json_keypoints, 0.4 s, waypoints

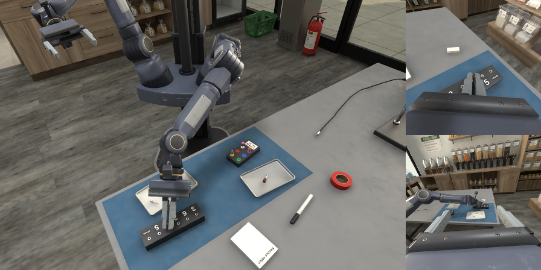R 443 -246 378, 64 74 -22, 75 -66 -3, 110. L 827 92 50, 79 2 -62, 4 -100 0, 5. Camera 1159 259 701, -73 -12 -68, -12 99 -4
{"right": {"points": [366.7, -334.9, 404.1, 394.0, -203.5, 379.4, 492.1, -288.7, 376.1]}, "left": {"points": [732.2, 88.9, 124.1, 827.0, 79.3, 50.2, 826.1, 104.5, 50.0]}}

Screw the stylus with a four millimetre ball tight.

{"right": {"points": [367.0, -334.6, 404.1, 394.3, -203.2, 379.3, 492.4, -288.5, 376.2]}, "left": {"points": [738.7, 128.2, 123.2, 822.1, 82.7, 49.1, 830.5, 103.6, 49.1]}}
